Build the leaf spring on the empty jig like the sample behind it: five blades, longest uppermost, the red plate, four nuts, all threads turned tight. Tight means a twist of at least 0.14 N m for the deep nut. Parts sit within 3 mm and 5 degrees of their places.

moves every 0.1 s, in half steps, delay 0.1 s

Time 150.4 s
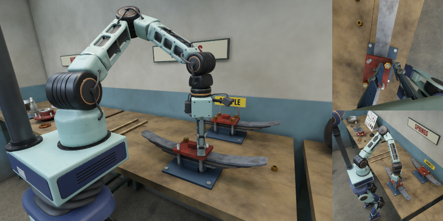C516 R524570384500600501488501401031e465460435

R500500500500400500500
R501500498500392500500
R498500499500390500500
R500500500502388501500e501462456
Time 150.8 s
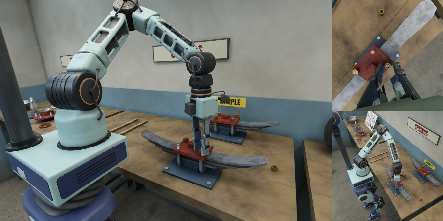C516 R524570384500600500551500414031e465453429

R500500500502392501500
R500500500500390500500
R500500500500390500500
R500500500500390500500
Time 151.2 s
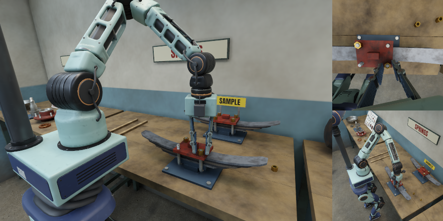C516 R524570384500600500596500470031e465445418

R500498500500390500500
R500498500502390501500e505478458
R500500500502392501500
R500502500500392500500
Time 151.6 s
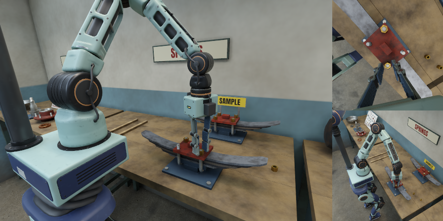C516 R524570384500600500579500561031e466439408

R500500500500390500500
R500498500502392501500
R500498500502390501500
R500500500500390500500
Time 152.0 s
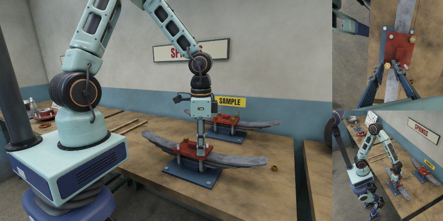C516 R524570384500600500509500600031e467435398

R500500500500390500500
R500500500502390501500
R500500500502392501500e503496476
R500500500500392500500
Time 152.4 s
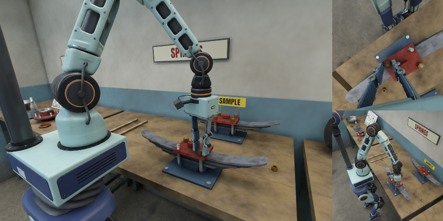C516 R524570384500600500431500572031e468433391

R500500500500390500500
R500500500502392501500
R500500500502392501500
R500500500501390498500
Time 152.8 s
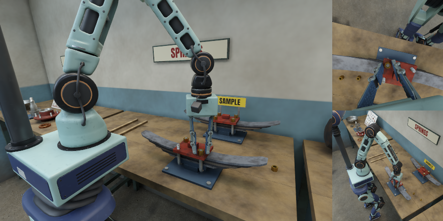C516 R524570384500600500400500509031e469432385

R500500500501388498500
R500500500500390500500
R500500500502390501500
R500500500502390501500
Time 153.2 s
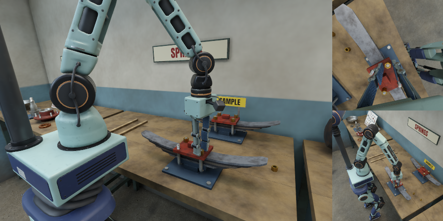C516 R524570384500600500434500425031e469432380

R500500500500416500500
R500500500500460500500
hold
hold
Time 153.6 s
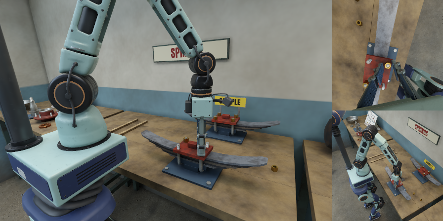C516 R524570384500600500489500401031e470432376

hold
R500500500500500500470
hold
hold
hold
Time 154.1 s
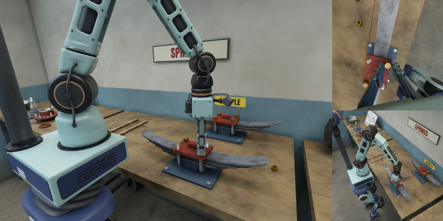C516 R524570384500600500489500401021e470432376

hold
hold
R500500500500526500500
R500500500500570500500
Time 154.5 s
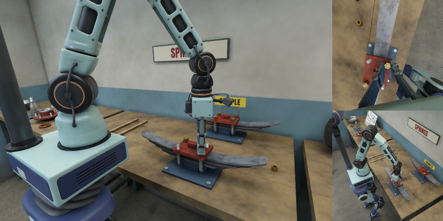C516 R524570384500600500489500401018e470432376

R500500500500600500500
R499500502498608499500
R499500502498610499500
R499500502500612500500
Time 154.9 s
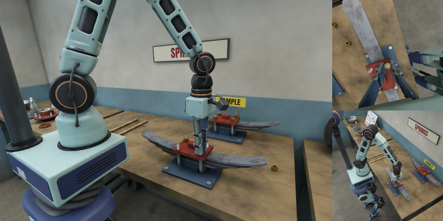C516 R524570384500600500431500428018e469432379

R499500502500610500500
R499500502499608502500
R501500503499610502500e499504532
R501500503500612500500
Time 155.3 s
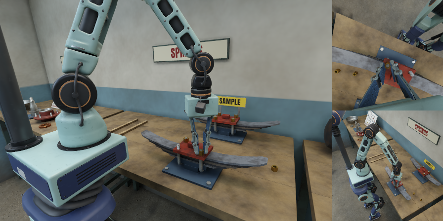C516 R524570384500600500400500493018e469432384

R502500501500610500500
R502500501500610500500
R502500501498610499500
R502500501497610501500
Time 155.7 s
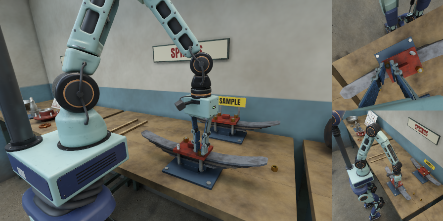C516 R524570384500600500436500577018e468433390

R502500501500610500500e497512540
R502500501500608500500
R502500501498608499500
R502500501498612499500
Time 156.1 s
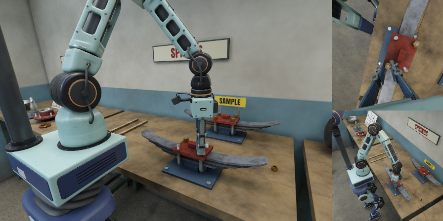C516 R524570384500600500514500599018e467435398

R501500498498610499500
R501500498498610499500
R501500498497612501500
R501500498497610501500
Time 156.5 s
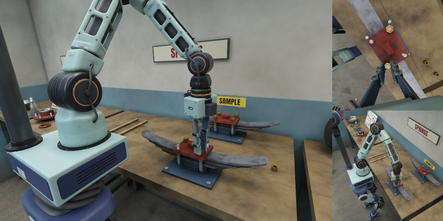C516 R524570384500600500583500555018e466438407

R501500498498610499500
R501500498498610499500e497532555
R501500498498608499500
R500500500498610499500
